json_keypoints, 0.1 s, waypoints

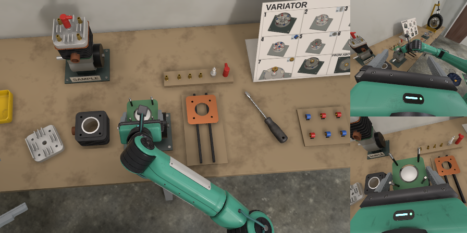R 725 -187 183, 76 0 -65, 0 -100 1, 95. L 487 63 455, 52 -80 -30, -84 -54 -1, 110. Base. Camera 349 -267 1113, 37 -2 -93, -7 -100 -1
{"right": {"points": [633.2, -186.5, 260.9, 724.4, -129.6, 182.6, 724.7, -244.4, 183.6]}, "left": {"points": [424.9, 158.8, 491.6, 432.6, 27.6, 454.9, 541.8, 98.0, 456.0]}, "base": [0.0, 0.0, 0.000]}

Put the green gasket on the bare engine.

{"right": {"points": [632.8, -187.0, 220.8, 724.7, -134.9, 143.2, 724.3, -240.0, 143.4]}, "left": {"points": [424.5, 158.3, 491.8, 432.2, 27.0, 455.2, 541.4, 97.5, 456.4]}, "base": [-0.4, 0.8, 0.000]}
